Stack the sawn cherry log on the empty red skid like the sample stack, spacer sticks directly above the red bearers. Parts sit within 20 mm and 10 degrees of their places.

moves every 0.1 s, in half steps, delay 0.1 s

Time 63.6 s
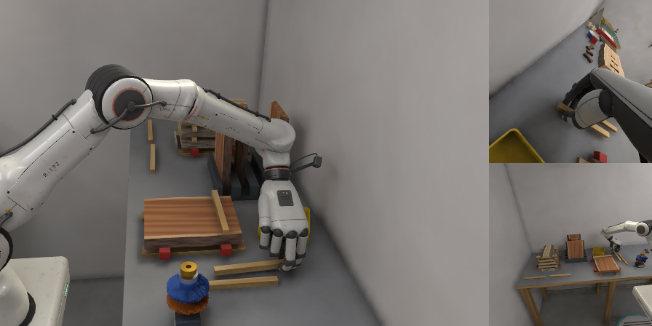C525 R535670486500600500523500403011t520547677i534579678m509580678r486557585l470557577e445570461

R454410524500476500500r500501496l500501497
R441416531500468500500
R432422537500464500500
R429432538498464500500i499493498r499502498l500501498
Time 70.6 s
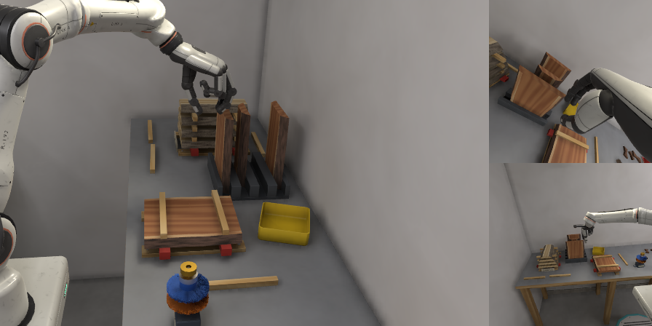C525 R482607569515599502597485519036t521538677i533595678m509595678r486557593l470555585e403546458

R554488568504498489500
R542506552504500491500
R525520529505500493500
R508526510
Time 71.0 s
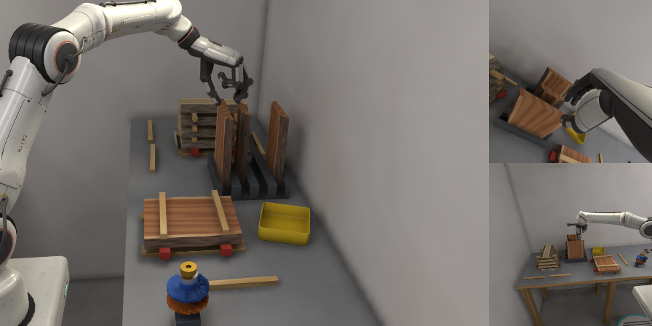C525 R493606582520598503596479519036t521538677i533595678m509596678r486557593l470555585e409556472

R500516500
R498504498
hold
hold
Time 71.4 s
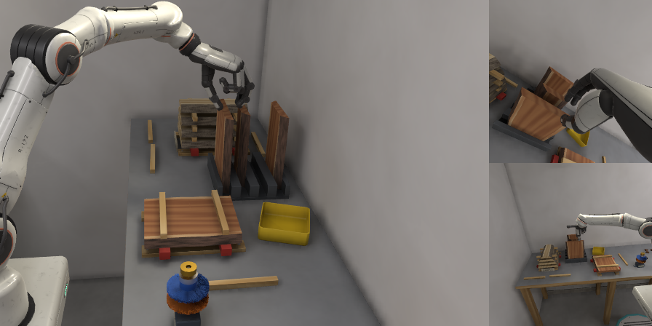C525 R493609583522598504596478519036t521538677i533595678m509595678r486557593l470555585e410556473

R496512501t500504500i500496500m500496500
R493528506500498500500t501503499i500498499m500498499
R491534514t501507499i500496499m500497499r500501498l500500498
R492532520t500501500i500499500m500499500r500500501l501500500
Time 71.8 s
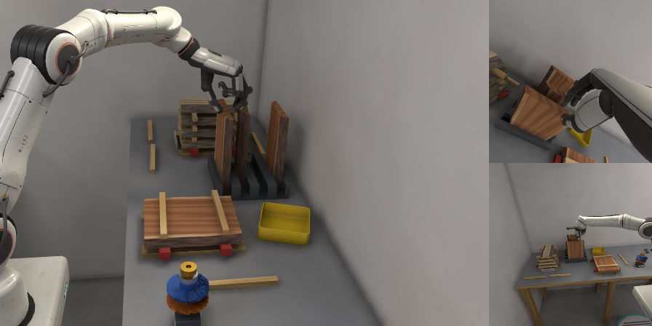C525 R492613584522598505595478520030t521541676i533592678m509593678r486557593l470555585e410557473

R491528523t500503500i500497500m500498500r500500499l500500499
R488526519t500505499i500496499m499496499r500501497l500501497
R487518515t501509498i500495499m499495499r500500496l501500496
R487518513i500496499m500496499r500500496l501501496
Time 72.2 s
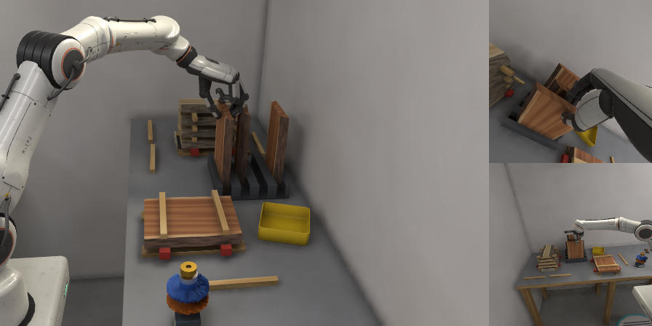C525 R490619589522598504596478520022t522546676i533588677m509590677r486557591l469556582e410560478

R490516512r500500496l501501496
R492518512i499496499m500497499r500501496
Rt500502500r500501496l501501497
R498502500t500501500i500498500m500499500r500501496l500501497
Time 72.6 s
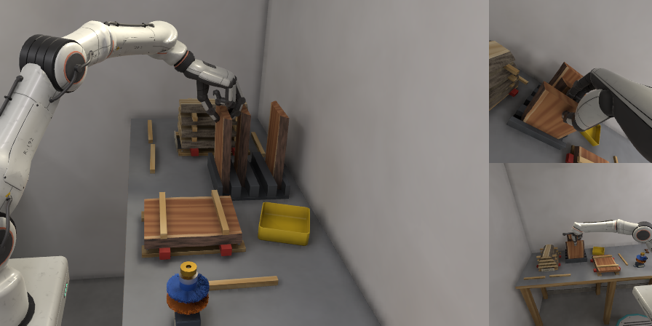C525 R489623592522598504595478520019t522548675i533588677m509588677r486558586l470557578e410562480

Rt501500500i500499500l500501497
Rt501500500m500501500r499502499l500500499
Rt501502500i500498500m500499500r500501502l501499502
Rt501514496i499493498m500494498
Rt503527490i498486495m499487494r500500501
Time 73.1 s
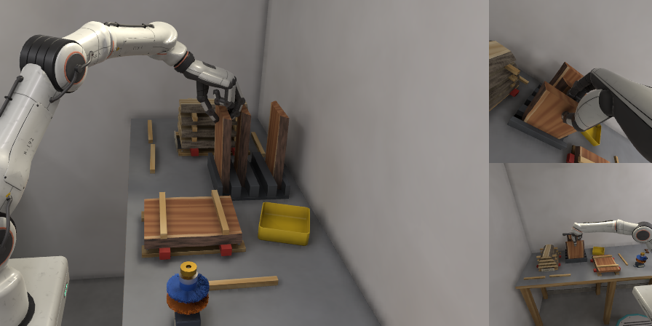C525 R489623593522598505595478520021t522546676i533588678m509589677r486559583l469558575e410563481

Rt504534486i497482494m499484493r499501498l500501498
R500494498i497483494r499501496l500501497
R502480498t504533486i497482493m499484493l500501497
R502462498r500501497l500501498
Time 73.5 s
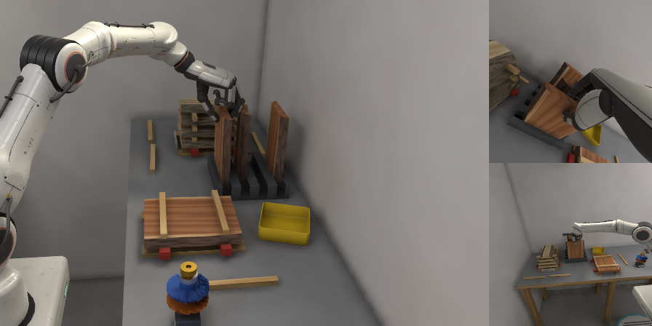C525 R489623593521598504596478520016t522549675i533586677m509587677r485560582l469558574e410563481

R503434497
R503416495i498482494r500501498l500501499
R503404485499500504500
R502414471497500513500
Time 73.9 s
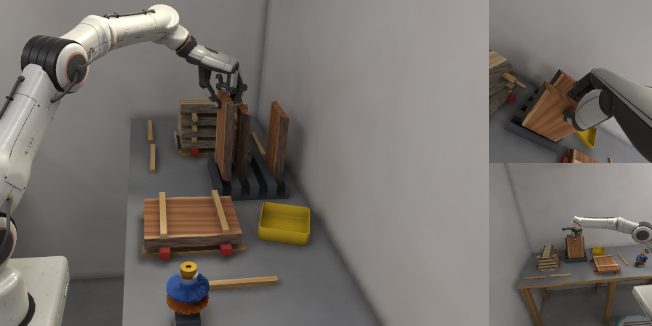C525 R490610592521598504596479520016t522549675i533586677m508587677r486560580l469560573e410563481

R501448451495500522500
R501482430494500530500
R499502420494500536500
R497504421492500537500
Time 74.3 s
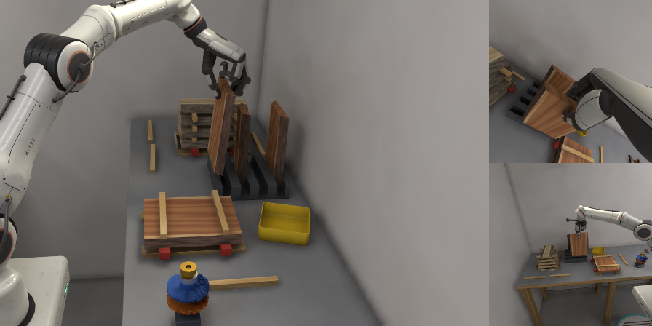C525 R490602581503600501598497520016t522549675i534586678m508586677r486561579l468560572e414561477

R497506421492500537500
R497510421492500537500
R498508418492500539500
R497510421492500539500
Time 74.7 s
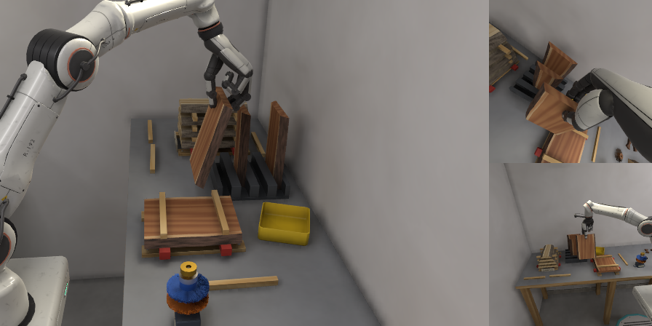C525 R488605564476597495595524520016t522549675i534586677m508586676r486561579l468560572e418557470

R497514421492500537500
R497518419490500537500
R496522417490500539500
R497526421490500539500
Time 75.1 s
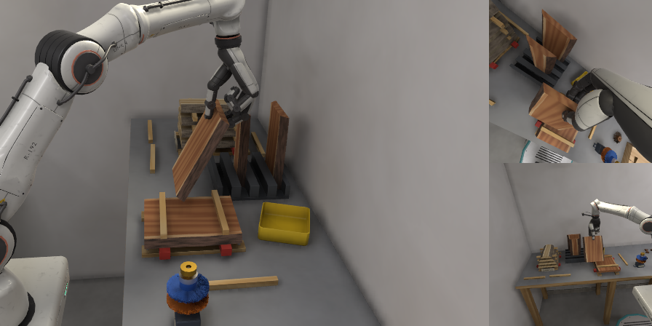C525 R486609547452587490585549518016t522549675i534585677m508586676r486561579l468560572e424557465

R495530419490500539500
R495532421492500539500
R494534426492498537500
R495532438491498533500
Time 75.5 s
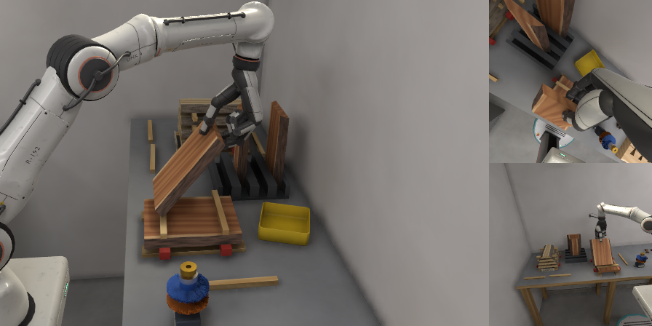C525 R484615530431571487569571515016t522548675i534585677m508586676r486561579l468560572e430557460

R496524454493500524500
R497514468496500517500t504535486m500486495
R496506482
hold
